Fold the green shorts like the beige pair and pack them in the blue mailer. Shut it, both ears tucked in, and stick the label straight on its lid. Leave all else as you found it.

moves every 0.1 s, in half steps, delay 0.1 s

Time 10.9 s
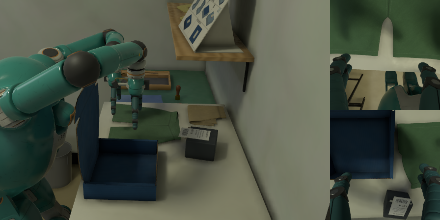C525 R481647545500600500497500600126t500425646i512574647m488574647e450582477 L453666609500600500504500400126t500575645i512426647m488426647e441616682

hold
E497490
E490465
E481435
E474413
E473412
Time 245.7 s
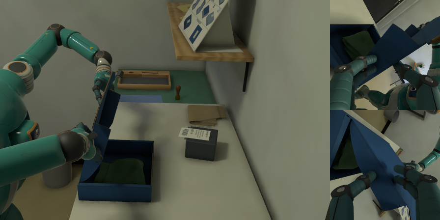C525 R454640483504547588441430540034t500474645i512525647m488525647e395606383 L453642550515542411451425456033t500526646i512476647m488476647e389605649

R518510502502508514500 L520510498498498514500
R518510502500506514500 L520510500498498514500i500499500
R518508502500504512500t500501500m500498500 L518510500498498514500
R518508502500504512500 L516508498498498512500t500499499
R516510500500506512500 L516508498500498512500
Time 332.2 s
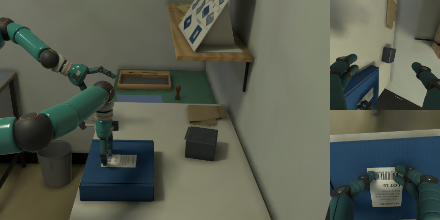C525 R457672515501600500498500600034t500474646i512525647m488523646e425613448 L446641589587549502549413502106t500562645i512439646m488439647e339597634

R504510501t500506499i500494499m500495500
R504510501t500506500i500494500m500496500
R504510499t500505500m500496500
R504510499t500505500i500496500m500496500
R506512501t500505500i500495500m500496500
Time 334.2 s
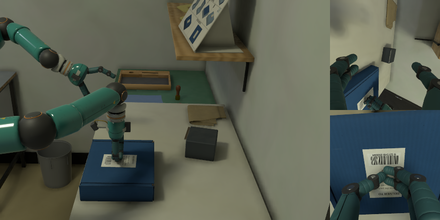C525 R468673515500600500498500600000t500495642i512505643m488505643e425615454 L446641589587549502549413502106t500562645i512439646m488439647e339597634

R523510500i500499501m500500501
R523512500
R523510500
R523510500i500501501
R523510500t500499501i500502501m500502501
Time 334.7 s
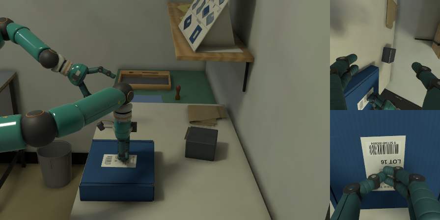C525 R473673516500600500498500600000t500495642i512504644m488504644e425616459 L446641589587549502549413502106t500562645i512439646m488439647e339597634

R523510500t500498502
R523510500t500497502i500503502m500503502
R521510499t500496502i500503502m500503502
R521512499i500503502m500503502
R523512500
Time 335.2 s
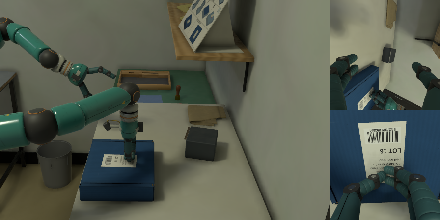C525 R478673516500600500498500600000t500494643i512506645m488506645e424617464 L446641589587549502549413502106t500562645i512439646m488439647e339597634

R523512500t500496502i500503502m500503502
R519512499
hold
R507512498i500503501m500503501
hold
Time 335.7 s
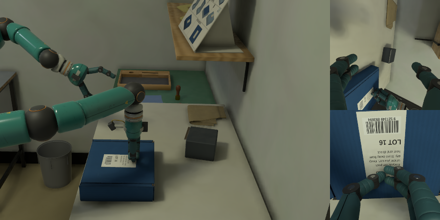C525 R481672516500600500498500600000t500493644i512506645m488506645e423618469 L446641589587549502549413502106t500562645i512439646m488439647e339597634

hold
R501492496t500492503i500508503m500508503
R497470495t500473506i500524505m500524505
R493454496t500456503i500541503m500541503
R489454495t500455499i500544499m500544499
R486460490t500468496i500534497m500534497
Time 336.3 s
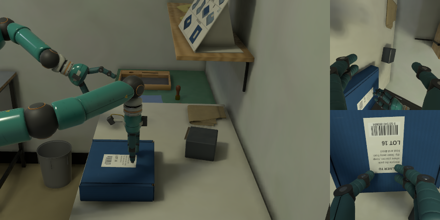C525 R480664515500600500498500600070t500454649i512541650m488541650e423614466 L446641589587549502549413502106t500562645i512439646m488439647e339597634

R485462488
R484462481502500500500
R479462476
R477460469502500499500e500472442
R475460462504500499500e497470433
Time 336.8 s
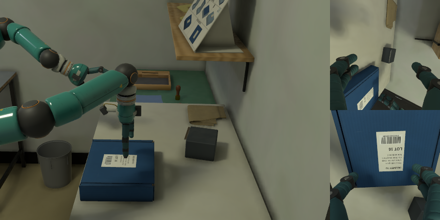C525 R475653509501600501497499600105t500438645i512560647m488560647e424607454 L446641589587549502549413502106t500562645i512439646m488439647e339597634

R472462456506500500500
R469462451507500498500
R467468444507500498500
R466470440507500498500
R466474438507498498500
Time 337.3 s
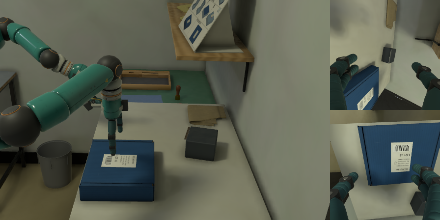C525 R466643495504600508497492600105t500438645i512560647m488560647e421602431 L446641589587549502549413502106t500562645i512439646m488439647e339597634

R465476437509498498500
R465482437509500498500
R467486436507500498500
R469490436507500498500
R468492438509498498500e456496429
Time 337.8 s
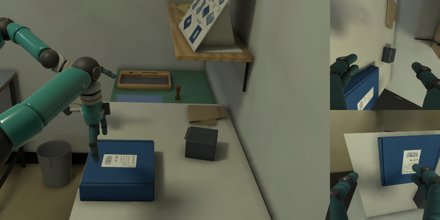C525 R456638477508598516496485599105t500438645i512560647m488560647e412601409 L446641589587549502549413502106t500562645i512439646m488439647e339597634

R468496440509498498500
R473496445507500496500
R484500467
hold
hold
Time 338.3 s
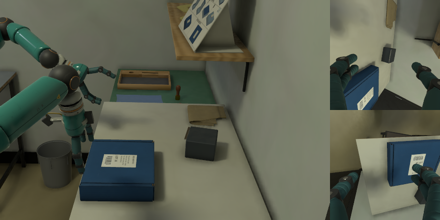C525 R450638466510597521495480598105t500438645i512560647m488560647e402601396 L446641589587549502549413502106t500562645i512439646m488439647e339597634

hold
hold
hold
hold
R500500500
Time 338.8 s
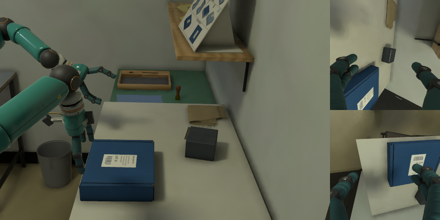C525 R451638466510597521495480598105t500438645i512560647m488560647e403601397 L446641589587549502549413502106t500562645i512439646m488439647e339597634

hold
hold
hold
hold
hold
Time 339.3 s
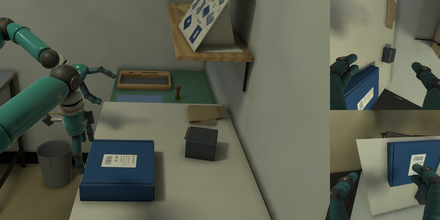C525 R451638466510597521495480598105t500438645i512560647m488560647e403601397 L446641589587549502549413502106t500562645i512439646m488439647e339597634

done
